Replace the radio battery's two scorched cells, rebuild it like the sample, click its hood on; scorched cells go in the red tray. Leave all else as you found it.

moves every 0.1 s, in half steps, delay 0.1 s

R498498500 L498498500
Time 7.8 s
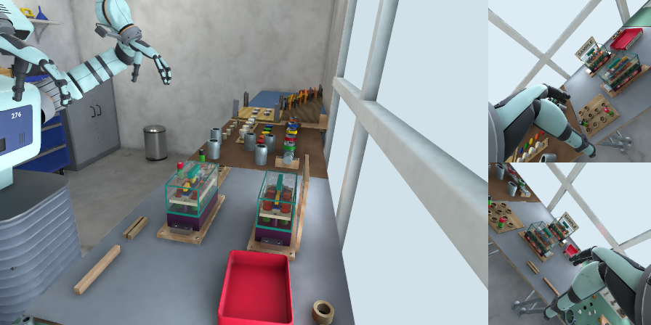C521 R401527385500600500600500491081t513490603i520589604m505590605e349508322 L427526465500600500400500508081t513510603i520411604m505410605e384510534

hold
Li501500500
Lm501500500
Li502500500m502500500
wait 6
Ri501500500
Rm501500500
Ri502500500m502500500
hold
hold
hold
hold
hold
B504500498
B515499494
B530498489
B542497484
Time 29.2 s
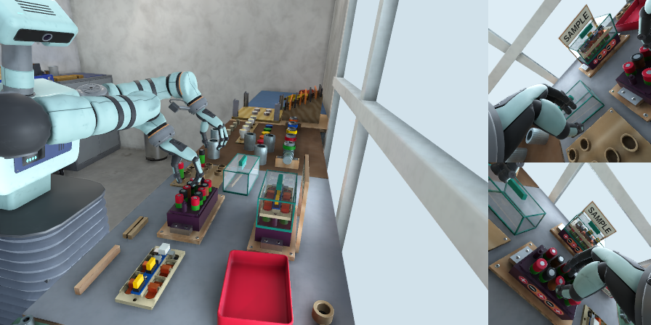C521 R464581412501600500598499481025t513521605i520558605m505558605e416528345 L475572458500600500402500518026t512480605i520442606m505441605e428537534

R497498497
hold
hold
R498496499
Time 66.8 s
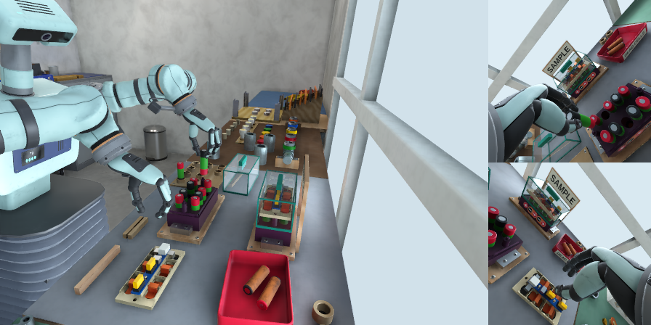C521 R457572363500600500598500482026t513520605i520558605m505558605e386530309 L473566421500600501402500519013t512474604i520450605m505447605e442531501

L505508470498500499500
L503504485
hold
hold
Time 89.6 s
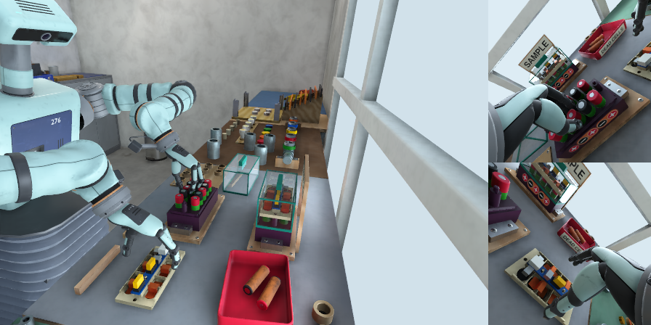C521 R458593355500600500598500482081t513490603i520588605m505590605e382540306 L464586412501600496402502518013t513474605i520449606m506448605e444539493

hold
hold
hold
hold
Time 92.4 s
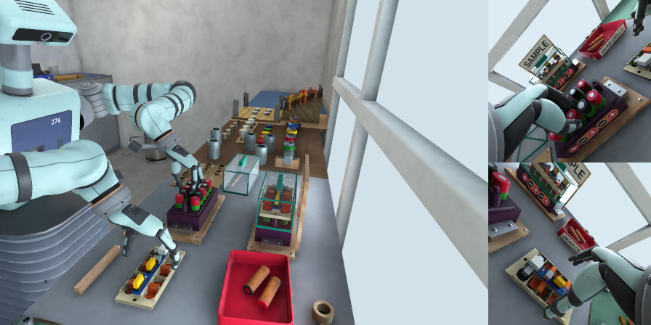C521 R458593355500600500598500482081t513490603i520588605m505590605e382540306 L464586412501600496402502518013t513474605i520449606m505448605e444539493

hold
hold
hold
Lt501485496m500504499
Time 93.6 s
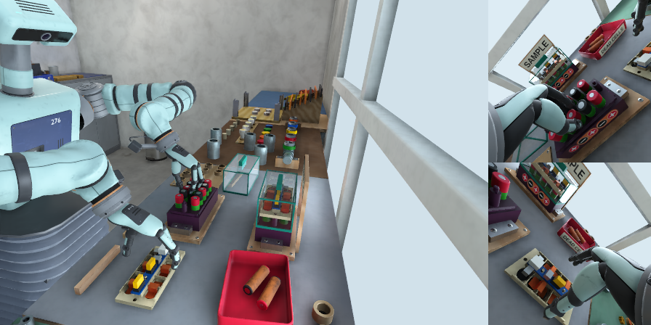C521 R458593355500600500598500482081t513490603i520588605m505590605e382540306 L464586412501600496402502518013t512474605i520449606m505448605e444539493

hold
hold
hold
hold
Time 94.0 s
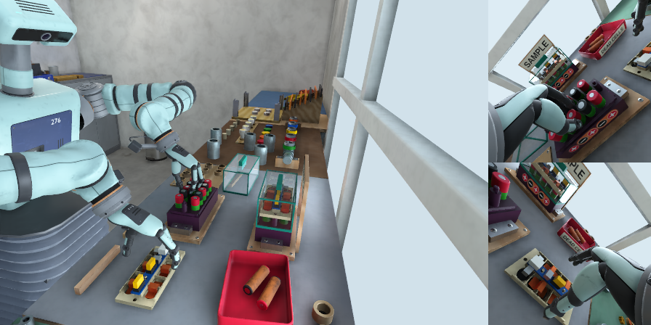C521 R458593355500600500598500482081t513490603i520588605m505590605e382540306 L464586412501600496402502518013t512474605i520449606m505448605e444539493

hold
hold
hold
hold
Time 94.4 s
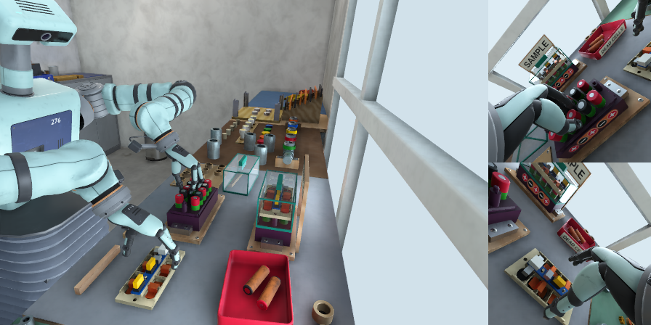C521 R458593355500600500598500482081t513490603i520588605m505590605e382540306 L464586412501600496402502518013t512474605i520449606m505448605e444539493

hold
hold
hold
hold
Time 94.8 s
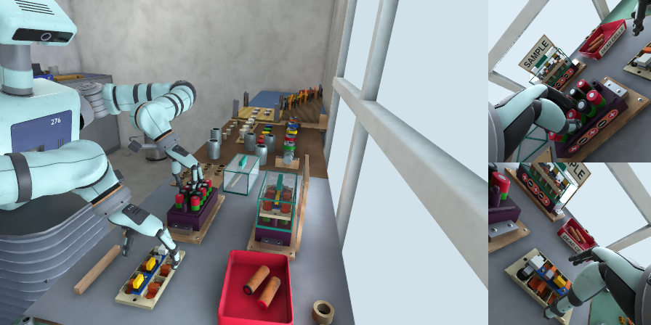C521 R458593355500600500598500482081t513490603i520588605m505590605e382540306 L464586412501600496402502518013t512474605i520449606m505448605e444539493

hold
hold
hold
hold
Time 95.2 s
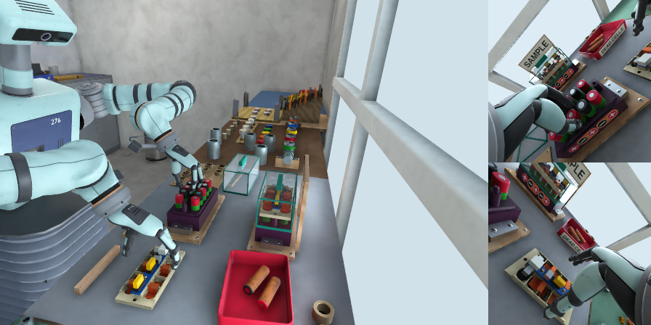C521 R458593355500600500598500482081t513490603i520588605m505590605e382540306 L464586412501600496402502518013t512474605i520449606m505448605e444539493

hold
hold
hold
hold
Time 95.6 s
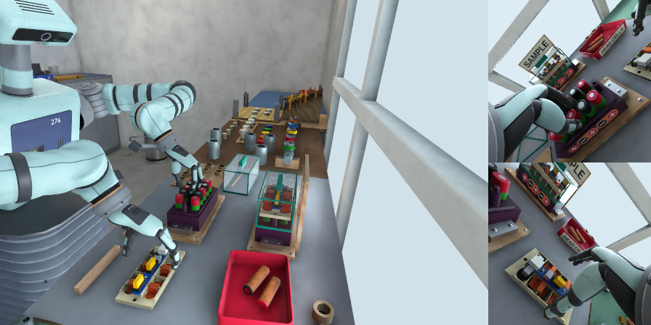C521 R458593355500600500598500482081t513490603i520588605m505590605e382540306 L464586412501600496402502518013t512474605i520449606m505448605e444539493

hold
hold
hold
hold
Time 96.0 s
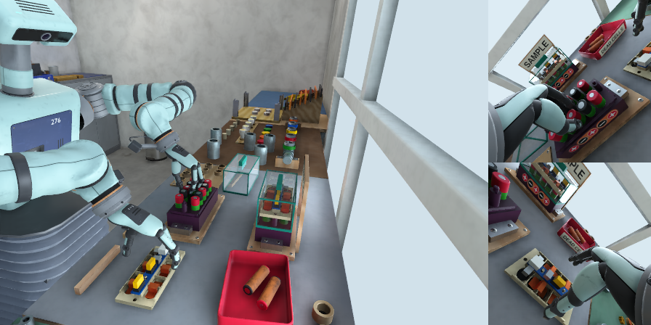C521 R458593355500600500598500482081t513490603i520588605m505590605e382540306 L464586412501600496402502518013t512474605i520449606m505448605e444539493

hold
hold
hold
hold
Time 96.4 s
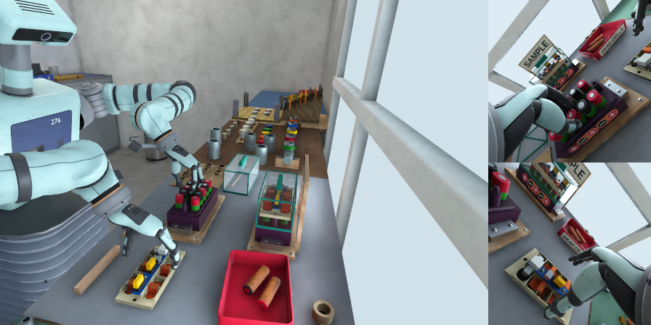C521 R458593355500600500598500482081t513490603i520588605m505590605e382540306 L464586412501600496402502518013t512474605i520449606m505448605e444539493

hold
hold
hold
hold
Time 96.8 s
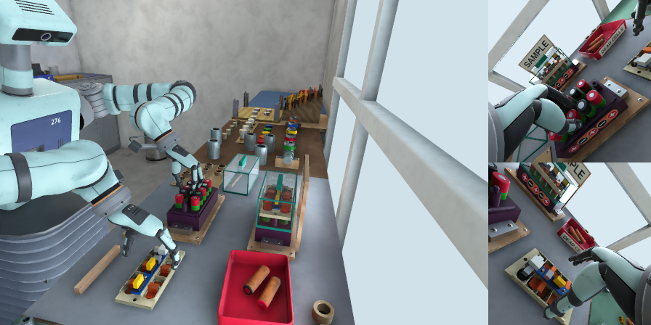C521 R458593355500600500598500482081t513490603i520588605m505590605e382540306 L464586412501600496402502518013t512474605i520449606m505448605e444539493

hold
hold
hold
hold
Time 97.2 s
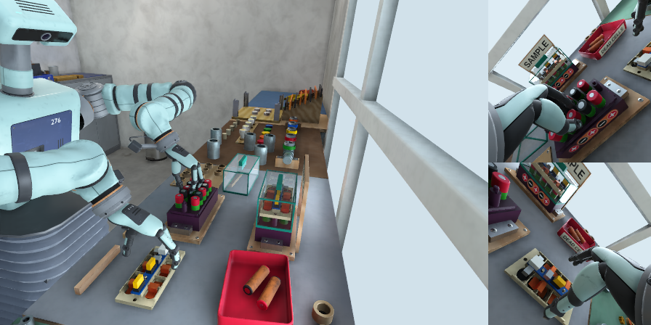C521 R458593355500600500598500482081t513490603i520588605m505590605e382540306 L464586412501600496402502518013t512474605i520449606m505448605e444539493

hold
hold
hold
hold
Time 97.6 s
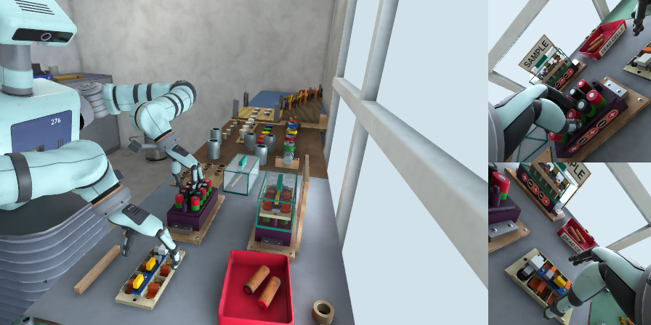C521 R458593355500600500598500482081t513490603i520588605m505590605e382540306 L464586412501600496402502518013t512474605i520449606m505448605e444539493

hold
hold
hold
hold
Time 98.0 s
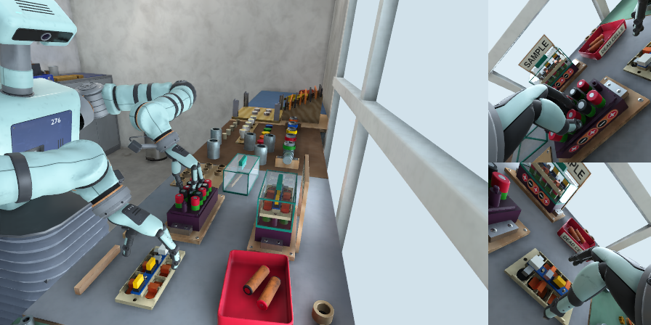C521 R458593355500600500598500482081t513490603i520588605m505590605e382540306 L464586412501600496402502518013t512474605i520449606m505448605e444539493

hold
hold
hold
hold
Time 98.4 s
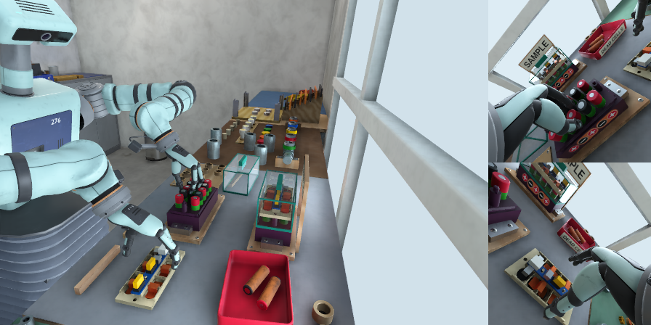C521 R458593355500600500598500482081t513490603i520588605m505590605e382540306 L464586412501600496402502518013t512474605i520449606m505448605e444539493

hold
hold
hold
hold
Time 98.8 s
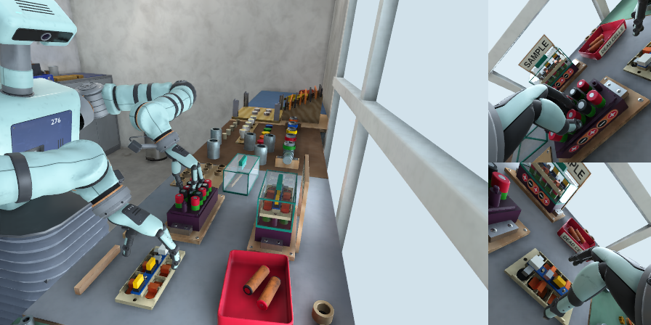C521 R458593355500600500598500482081t513490603i520588605m505590605e382540306 L464586412501600496402502518013t512474605i520449606m505448605e444539493

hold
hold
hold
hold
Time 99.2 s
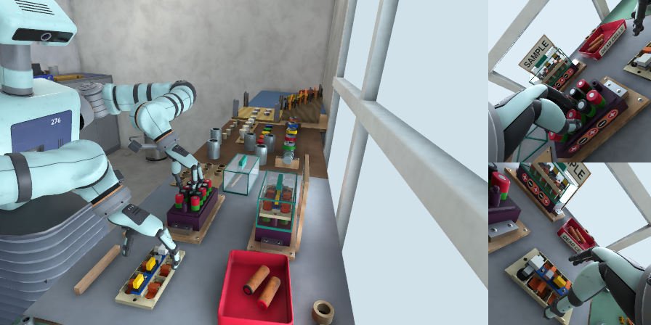C521 R458593355500600500598500482081t513490603i520588605m505590605e382540306 L464586412501600496402502518013t512474605i520449606m505448605e444539493

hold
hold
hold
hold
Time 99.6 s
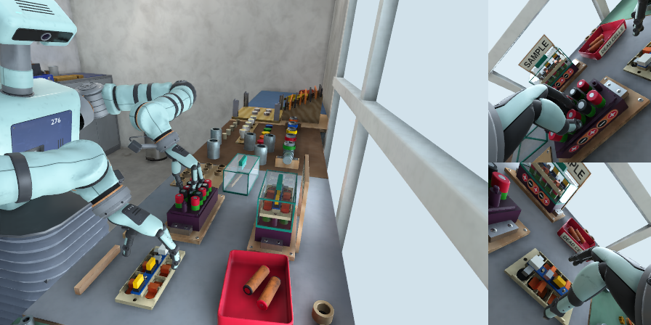C521 R458593355500600500598500482081t513490603i520588605m505590605e382540306 L464586412501600496402502518013t512474605i520449606m505448605e444539493

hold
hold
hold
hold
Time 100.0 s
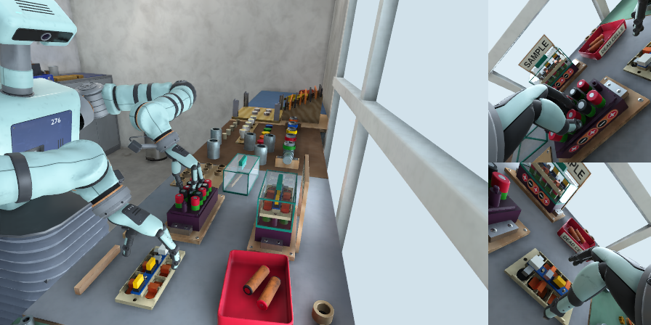C521 R458593355500600500598500482081t513490603i520588605m505590605e382540306 L464586412501600496402502518013t512474605i520449606m505448605e444539493

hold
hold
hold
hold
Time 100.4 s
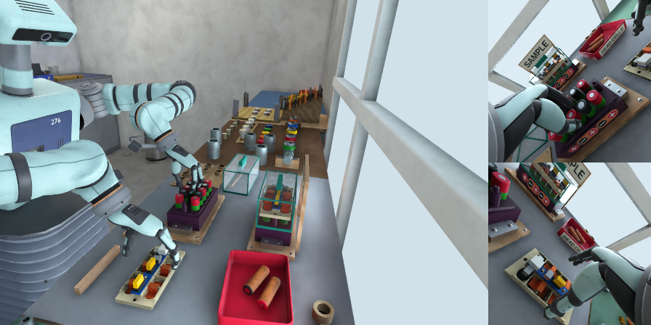C521 R458593355500600500598500482081t513490603i520588605m505590605e382540306 L464586412501600496402502518013t512474605i520449606m505448605e444539493

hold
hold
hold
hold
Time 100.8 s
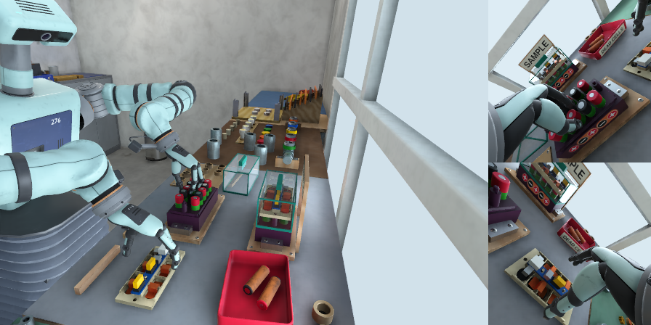C521 R458593355500600500598500482081t513490603i520588605m505590605e382540306 L464586412501600496402502518013t512474605i520449606m505448605e444539493

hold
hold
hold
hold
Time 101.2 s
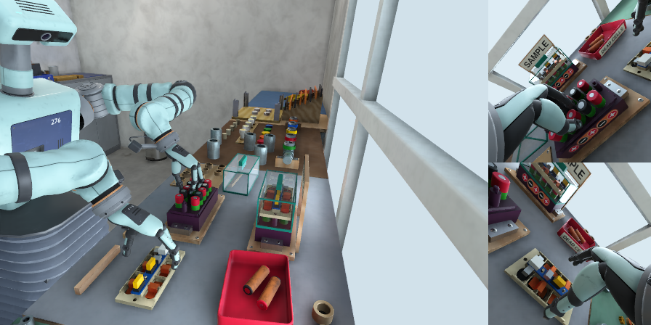C521 R458593355500600500598500482081t513490603i520588605m505590605e382540306 L464586412501600496402502518013t512474605i520449606m505448605e444539493

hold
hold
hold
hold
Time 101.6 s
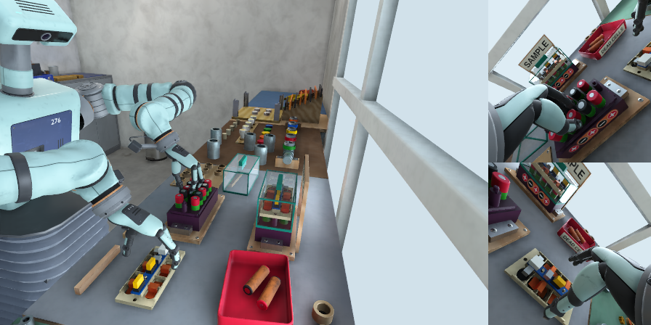C521 R458593355500600500598500482081t513490603i520588605m505590605e382540306 L464586412501600496402502518013t512474605i520449606m505448605e444539493

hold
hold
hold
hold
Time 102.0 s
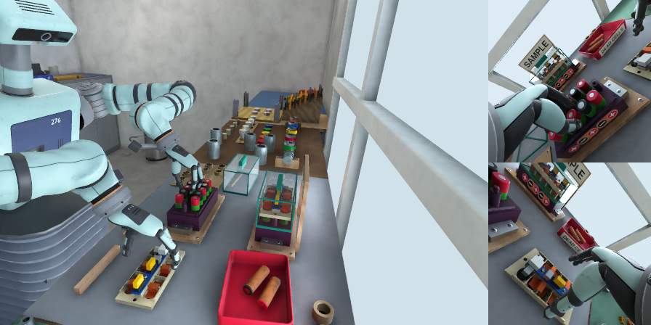C521 R458593355500600500598500482081t513490603i520588605m505590605e382540306 L464586412501600496402502518013t512474605i520449606m505448605e444539493

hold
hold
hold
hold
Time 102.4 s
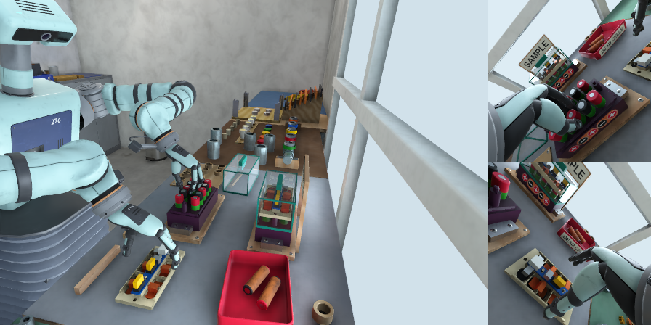C521 R458593355500600500598500482081t513490603i520588605m505590605e382540306 L464586412501600496402502518013t512474605i520449606m505448605e444539493

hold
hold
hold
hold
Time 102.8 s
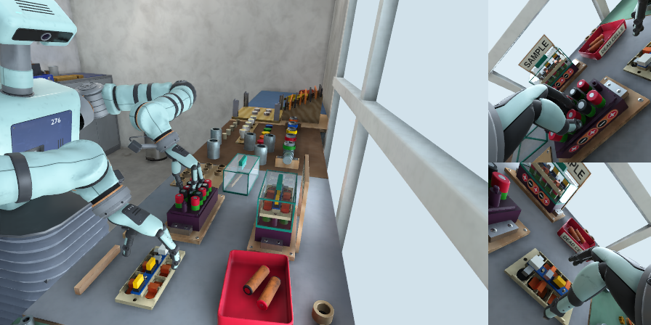C521 R458593355500600500598500482081t513490603i520588605m505590605e382540306 L464586412501600496402502518013t512474605i520449606m505448605e444539493

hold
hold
R499500502
R497512503
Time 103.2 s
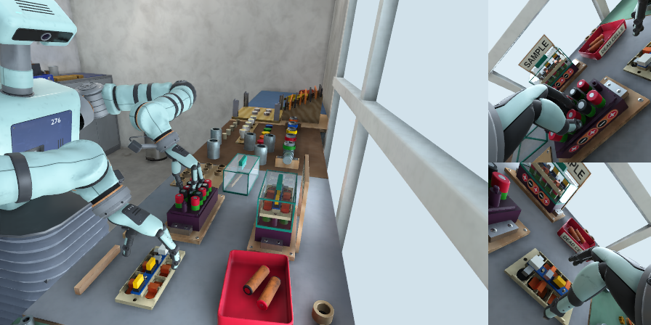C521 R458593355500600500598500482081t513490603i520588605m505590605e382540306 L464586412501600496402502518013t512474605i520449606m505448605e444539493

R495526505
R497532505
R499532502500500502500
R499524502
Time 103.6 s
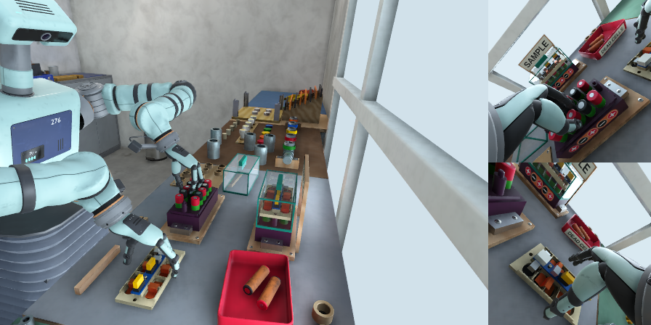C521 R458599355500600500598500482081t513490603i520588605m505590605e383542306 L464586412501600496402502518013t512474605i520449606m505448605e444539493

R499512502
R498504500
hold
hold
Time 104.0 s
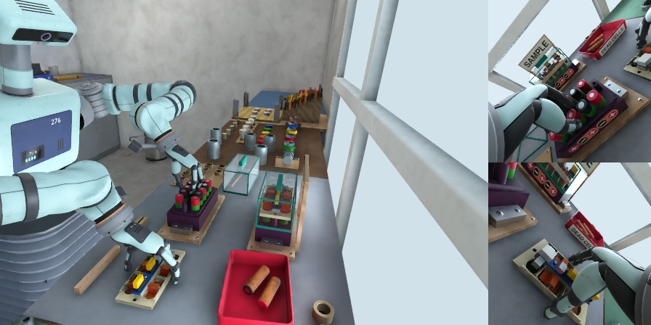C521 R458602355499600500598501482081t513490603i520588605m505590605e384544306 L464586412501600496402502518013t512474605i520449606m505448606e444539493

hold
hold
hold
hold
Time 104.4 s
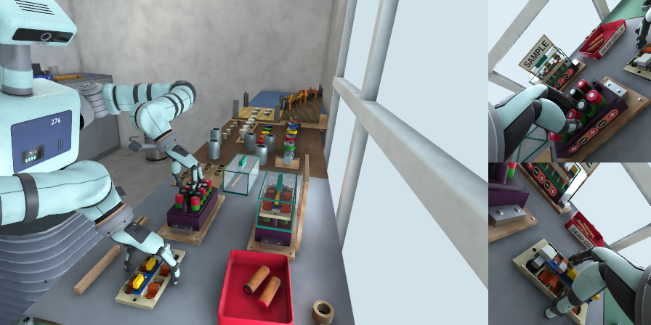C521 R458602355499600500598501482081t513490603i520588605m505590605e384544306 L464586412501600496402502518013t512474605i520449606m505448606e444539493

Rt500502501i500499500m500499500 Lt501486495
R499498502t500510502i500495501m500495500 Lt500493498i499505499m500502499
R499500502i500495501 L497496503t500501500i500499500m500499500
R499500502t500507501i500498500m500495500
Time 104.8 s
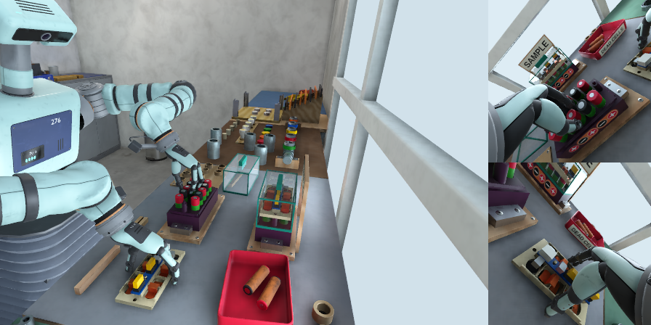C521 R458603355499600500598501482078t513495605i520583606m505587605e384544306 L464586412501600496402502518014t512474605i520449606m505448606e444539493

R499500502t500503500i500505499m500495500 L499494502t500502500i500498500m500498500
Rt500498499i500506498m500495500 L499478502t500502500i500498500m500498500
R497498503m500495500 L501458504t500503500i500497500m500496500
Rm500495500 L513442520t501505500i500494500m500495500
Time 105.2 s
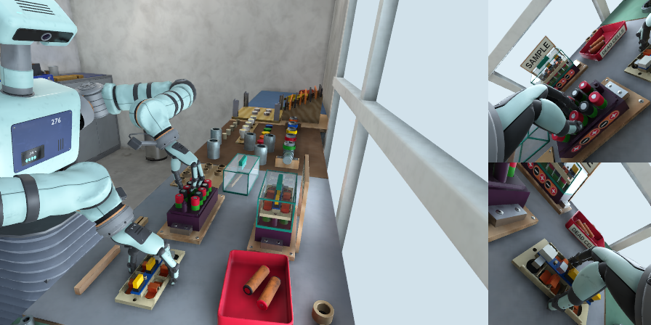C521 R458603355500600500598500482072t513498605i520583606m505582605e384545306 L464583412501600496402502518019t512477605i521446606m505445606e444538493

Rm500495500 L526436541502500501500t501503500m500497500
Rt500499500m500495500 L539448563505502503500i499497499
Rt500503500m500499500 L551462578505502503500
Rt500509501i500501500m500497500 L557478585504500501500
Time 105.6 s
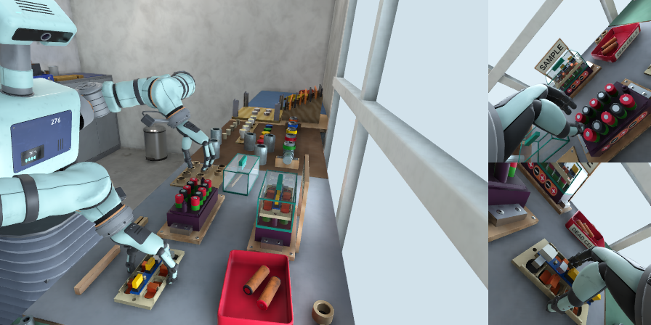C521 R458603355500600500598500482072t513497604i520583606m505579605e384545306 L472571424500600499402500519026t513480605i520441605m505442606e441532504

R499496502t500516501i500497501m500494500 L559488587m501500500
R498488500t500518501i500495501m500492500 L559496587
R498480500m500491500 L559500587
R499470502t500515500i500495501m500488500 L557500585
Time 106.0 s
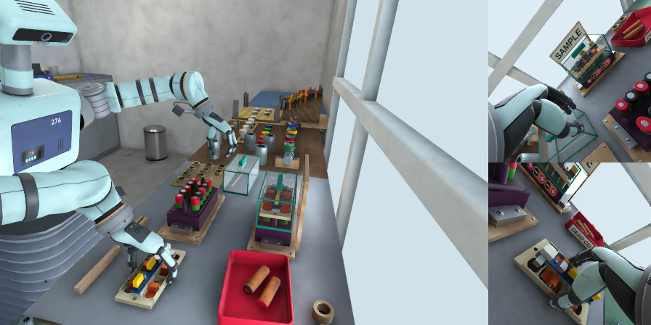C521 R458602355500600500598501482066t513503605i520582607m505580605e383544306 L484570440500600500402500519026t513480605i520441605m506442606e438534515

R499460502 L554504582
R499448506m500488499 L544512566
R501440514 L532522550
R504434524 L523530536
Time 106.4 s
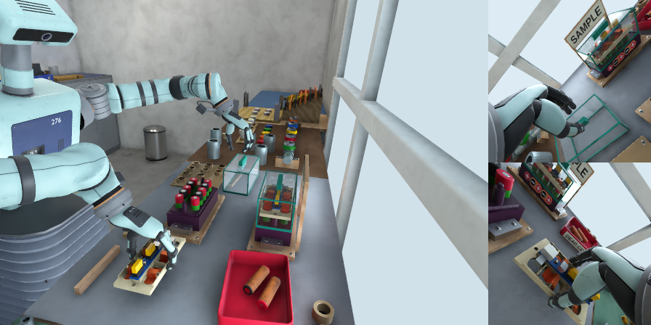C521 R458591356500600500598500482065t513502605i520581607m505579605e383539306 L496574458500600500402500519026t513480605i520441605m506442606e434539526

R504434536 L514532525
R508440550 L508522515
R510448559 L504512507
R510464570 L501504504
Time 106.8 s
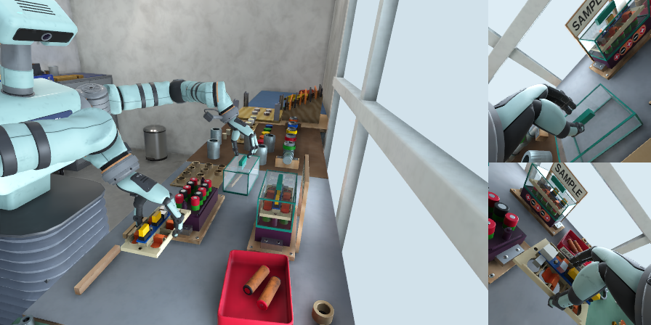C521 R460580365499600500598501482065t513502605i520581607m505579605e388535309 L499579461500600500402500519026t513480605i520441605m506442606e433542527

R512480579
R513490583
R513496583
R513498583500498498500e558510562
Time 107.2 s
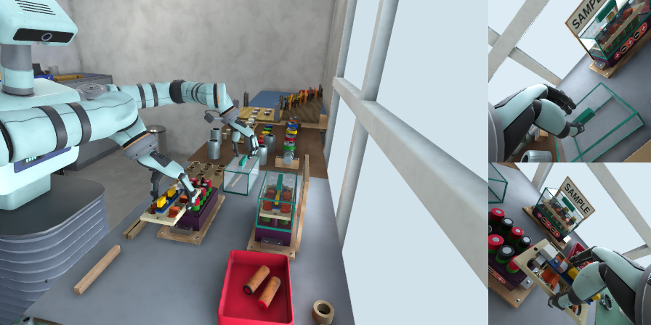C521 R463577382499600500598501482065t513502605i520581607m505579605e400532320 L499580462500600500402500519026t513480605i520441605m506442606e433542527

R513498583e552508562
R513498581e547500567
R512498579e543504570
R510502568e535508562
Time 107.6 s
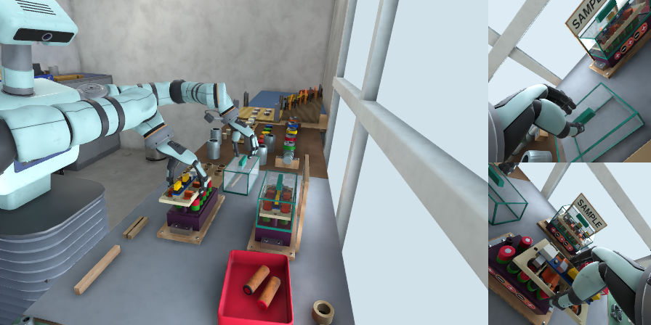C521 R466577400499600499598500482065t513502605i520581607m505579605e411532334 L499580462500600500402500519026t513480605i520441605m506442606e433542527

R508506550e523506544
R502508526e512504526
R497506507e504502509
R498502499e500500500
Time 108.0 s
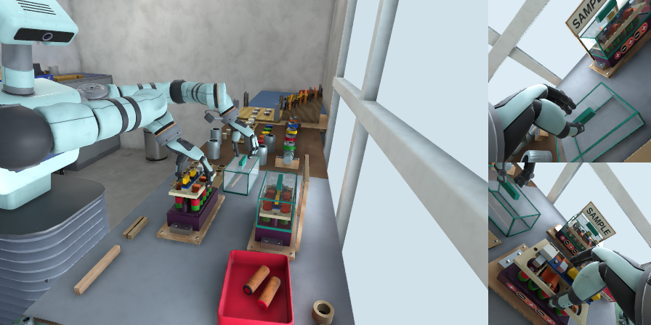C521 R468580410500600500598500482065t513502605i520581607m505579605e417532344 L499580462500600500402500519026t513480605i520441605m506442606e433542527

Rt499515499m500489499e500500498
hold
hold
hold
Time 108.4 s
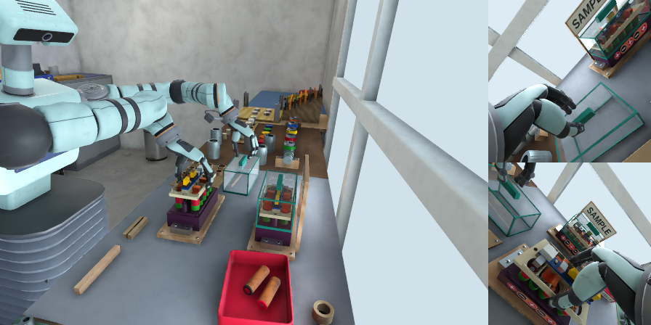C521 R468580410500600500598500482065t513502605i520581607m505579605e417532344 L499580462500600500402500519026t513480605i520441605m506442606e433542527

hold
R497496497 L496496499
R497496495
hold
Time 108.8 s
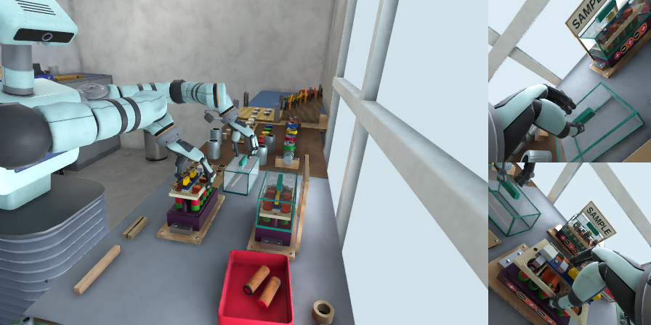C521 R468580409500600500598500482065t513502604i520581607m505579605e416532344 L499580462500600500402500519026t513480605i520441605m506442606e433542527

hold
hold
R498502499502500501500 Lt500503499i500497500m500497499
R498508499
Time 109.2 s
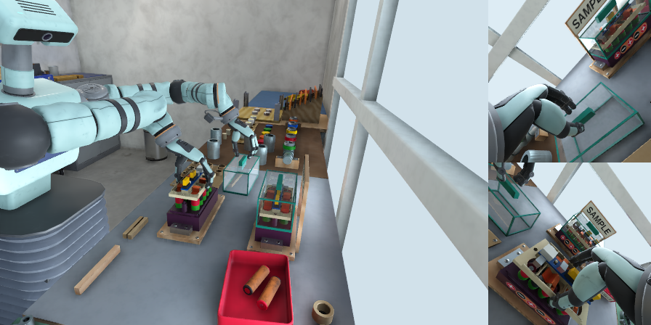C521 R468580409500600500598500482065t513502604i520581607m505579605e416532343 L499580462500600500402500519027t513480605i520441605m506442606e433542527

R498510499 Lm500497500
R498510499500498500500 Lt500501500
R498508499
R498506499
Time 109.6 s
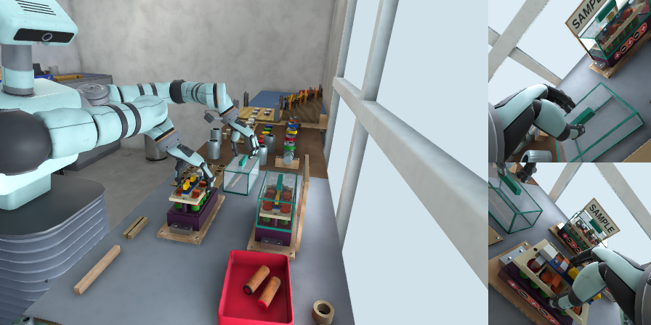C521 R468583409499600501599501483065t513502604i520581607m505579605e417534343 L499580462500600500402500519032t513483604i520438605m506438605e433542527

hold
R497498497
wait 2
R498498500 L497496497
R499498504
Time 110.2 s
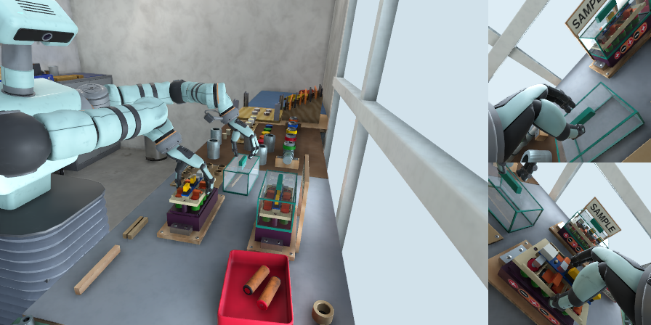C521 R468584409499600501599501483065t513502604i520581607m505579605e417534343 L499580462500600500402500519032t513483604i520438605m506438605e433542527

R497498505
hold
R498498499
R497498497
R497498497
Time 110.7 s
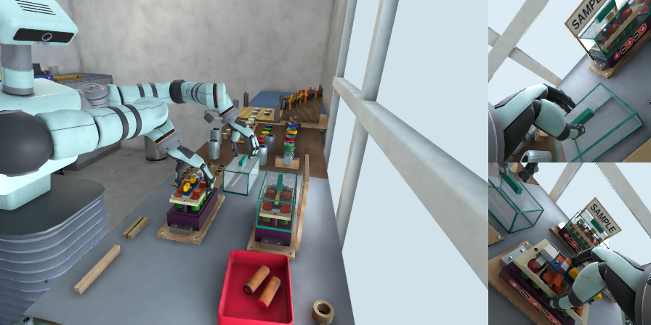C521 R468584409499600501599501483065t512502604i520581607m505579605e417534343 L499580461500600500402500519032t513483604i520438605m506438605e433542527

hold
hold
Rt500508500i500498500m500495500 L496502501500506500500t500495500i500504500m500505500
R498496499t499500500i499500500m500499500 L496508501500512498500
R498496499t500499500i500501500m500501500 L496514501i500505500m500505500
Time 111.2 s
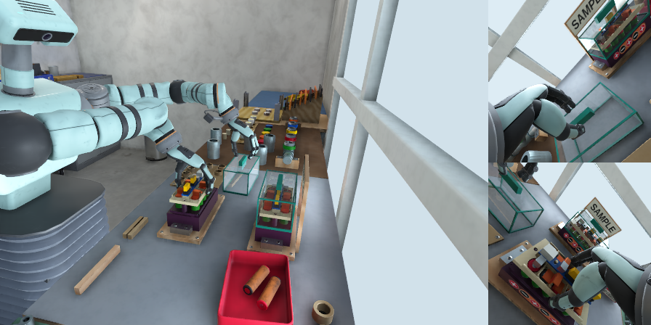C521 R468584409499600501599501483066t513502604i520581607m505579605e417534343 L499580462500600500402500522028t513481604i520440605m506440605e433543528

R498494499t500499500i500502500m500502500 L496516501500504500500t500496500i500505500m500506500
R498478499t500498500m500502500 L498512499t500496500i500504500m500505500
R497456495t500498500i500501500m500503500 L497506497t500496500i500505500m500506500
R494436483t500489499i500503499m500508500 Lt500496500i500505500m500506500
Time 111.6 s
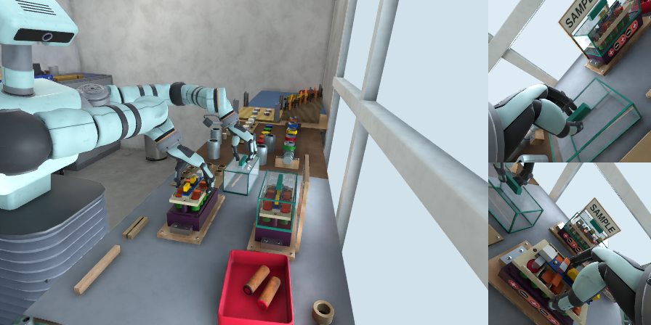C521 R468581409499600501599501483070t512499604i520582606m505581605e416531343 L499584462500600500403500525017t513476604i520445605m506447606e433545529

R488428466i500505499m500508500e480470474 L496498499t500496500i500505500m500506500
R481452435500502500500i500505498e470488450 Lt500496500i500505500m500506500
R476484407i500504499 Lt500496500i500505500m499501499
R474500397 Lt500499500i500501500m499503499
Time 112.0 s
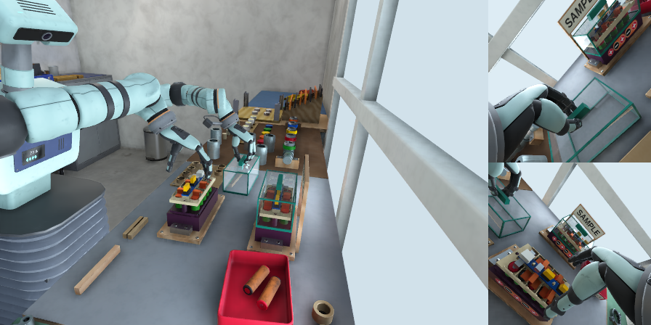C521 R466570401499600501598501483081t512489603i520586605m505589605e411527336 L499584462501600500403501525010t513473605i520450605m506451606e432545529

R473504395t500501500 L498500499t500494498i500502499m499505498
R474504397498502499500 Lt501488496i499505498m500507497
R473504402 Lt502484494i499507497m500508496
R477504419 Lt502485495
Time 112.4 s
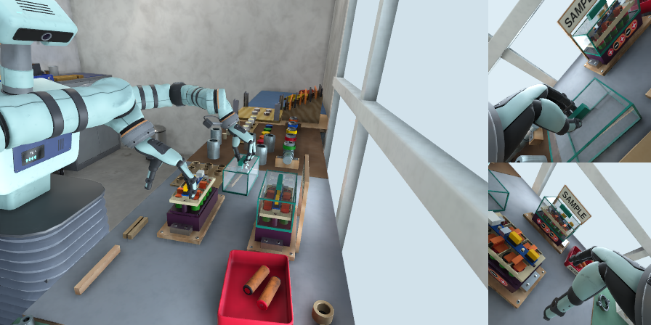C521 R461571379500600501598500482081t512490603i520588605m505590605e398529319 L499584462500600500403500525008t512472604i520452605m505452606e432545529

R483502438 L498496500t502485495m499508497
R489500462 L498488500
R493498479 L498476500
L498462500
